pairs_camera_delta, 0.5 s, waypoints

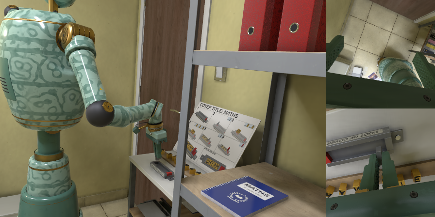R -22 205 1149, 8 96 27, -49 -20 85, 7. L -508 -339 1635, 28 86 43, 63 17 -76, 110. Base. Camera 481, 7 -98 -19

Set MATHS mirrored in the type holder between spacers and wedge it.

R: position x=-4 y=+7 z=+5 rotation rx=-0.5 ry=-0.4 rz=-0.6 grip=-7 | L: position x=+0 y=+0 z=+0 | base forward=+0 left=+0 turn_left=+0.0
